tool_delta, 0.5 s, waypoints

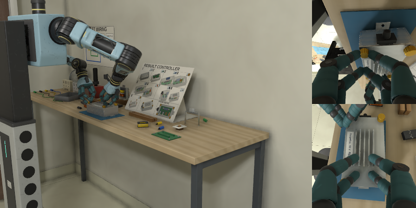R -275 384 1863, -40 82 41, 71 0 70, 16, tips 19 -16 131, 19 16 131, -19 16 131, -19 -16 131. L -380 386 1915, 30 87 -39, 80 0 61, 10, tips 19 14 129, 19 -13 130, -19 -5 130, -19 4 131. Base. Camera 461, 0 21 98, 100 1 0

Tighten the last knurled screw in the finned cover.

R495499507500500500501t500500500i500500500m500505502r500492503 L503493498541500571490t500473485i500541469m500539466r500460464 B500500500
